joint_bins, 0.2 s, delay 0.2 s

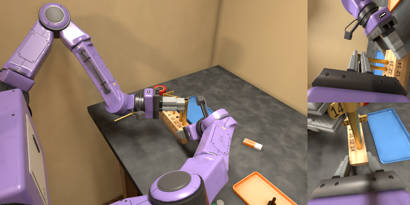R joints 101 11 63 62 141 57 -85, 596 86 43, -4 71 -70, 100 5 0, 50. L joints 136 35 25 128 -42 67 40, 578 114 153, 91 -41 -1, -2 0 -100, 10. Torso joints 666. Camera 220 -481 658, 32 74 -59, 91 -40 -1

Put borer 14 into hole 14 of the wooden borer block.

128 128 128 128 128 128 128 113 128 128 128 128 128 128 128 0 128
